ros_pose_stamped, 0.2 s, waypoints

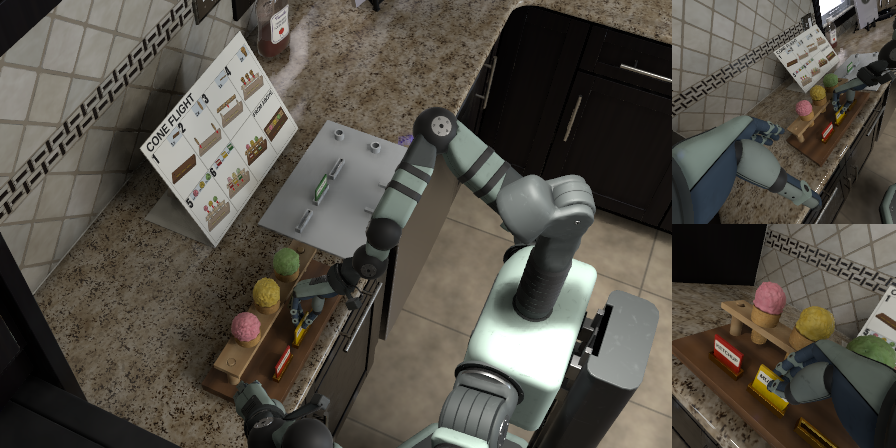R 464 76 77, 3 48 -88, 99 13 10, 0, tips 14 32 104, 19 45 105, 3 43 104, -10 41 102. L 382 332 258, -14 -39 -91, -94 33 0, 81, tips 13 10 103, 18 -89 104, 3 -90 105, -11 -90 102. Base. Camera 64 819 1506, 25 -56 -79, -90 -43 2
right_pose: {position: {x: 0.4643, y: 0.0759, z: 0.0775}, orientation: {x: -0.628, y: -0.738, z: -0.196, w: 0.149}}
right_gripper: {position: 0.0000}
right_thumb: {thumb_x: 0.0135, thumb_y: 0.0320, thumb_z: 0.1044}
right_index: {index_x: 0.0189, index_y: 0.0446, index_z: 0.1051}
right_middle: {middle_x: 0.0029, middle_y: 0.0432, middle_z: 0.1042}
right_ring: {ring_x: -0.0102, ring_y: 0.0409, ring_z: 0.1022}
left_pose: {position: {x: 0.3816, y: 0.3321, z: 0.2581}, orientation: {x: 0.565, y: -0.797, z: 0.122, w: 0.172}}
left_gripper: {position: 0.0806}
left_thumb: {thumb_x: 0.0126, thumb_y: 0.0103, thumb_z: 0.1033}
left_index: {index_x: 0.0178, index_y: -0.0890, index_z: 0.1043}
left_middle: {middle_x: 0.0034, middle_y: -0.0895, middle_z: 0.1053}
left_ring: {ring_x: -0.0106, ring_y: -0.0901, ring_z: 0.1021}
base: {forward: 0.0000, left: 0.0000, turn_left: 0.000}

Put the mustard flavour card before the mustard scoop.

right_pose: {position: {x: 0.4637, y: 0.0778, z: 0.0698}, orientation: {x: -0.630, y: -0.741, z: -0.184, w: 0.140}}
right_thumb: {thumb_x: 0.0124, thumb_y: 0.0456, thumb_z: 0.0990}
right_index: {index_x: 0.0175, index_y: 0.0362, index_z: 0.1015}
right_middle: {middle_x: 0.0032, middle_y: 0.0421, middle_z: 0.1032}
right_ring: {ring_x: -0.0096, ring_y: 0.0383, ring_z: 0.1015}
left_pose: {position: {x: 0.3816, y: 0.3311, z: 0.2584}, orientation: {x: 0.565, y: -0.798, z: 0.122, w: 0.171}}
base: {forward: -0.0003, left: -0.0001, turn_left: 0.000}
